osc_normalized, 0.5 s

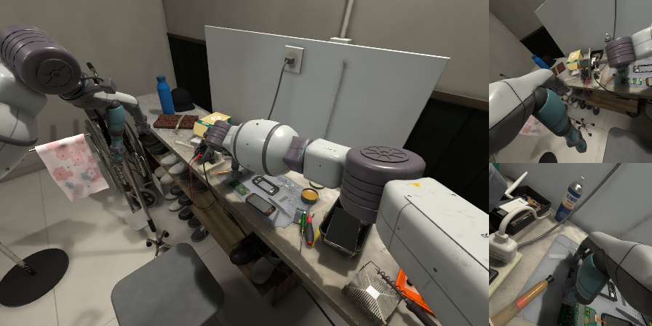R 937 57 9, 0 -2 -100, 69 -72 1, 24, tips 24 27 134, 25 89 135, 8 54 93. L 727 347 274, 0 0 -100, -100 0 0, 119, tips 22 14 152, 30 -130 154, 6 -130 154. Camera 262 8 574, 79 7 -60, 8 -100 0

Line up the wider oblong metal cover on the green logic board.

[-0.003, -0.001, -0.047, 0.000, 0.000, 0.000, 0.59, 0.000, 0.000, 0.000, 0.000, 0.000, 0.000, 0.000, 0.000, 0.000, 0.000, -0.002, 0.000, 0.000, 0.000, 0.000, -1.00, 0.000, 0.000, 0.000, 0.000, 0.000, 0.000, 0.000, 0.000, 0.000]
